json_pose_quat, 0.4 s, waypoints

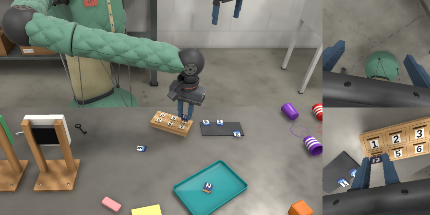R 919 -67 62, -1 0 -100, -87 -50 0, 23. L 750 264 280, 0 0 -100, 0 -100 0, 110. Camera 1448 -563 681, -62 46 -63, 59 81 1
{"right": {"position": [0.919, -0.067, 0.062], "rotation": [0.001, 0.866, -0.500, -0.003], "gripper": 0.023}, "left": {"position": [0.750, 0.264, 0.280], "rotation": [0.000, -1.000, 0.000, 0.001], "gripper": 0.110}}

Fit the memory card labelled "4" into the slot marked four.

{"right": {"position": [0.919, -0.065, 0.058], "rotation": [-0.001, 0.866, -0.500, 0.000], "gripper": 0.000}, "left": {"position": [0.749, 0.265, 0.280], "rotation": [0.001, -1.000, -0.001, 0.000]}}
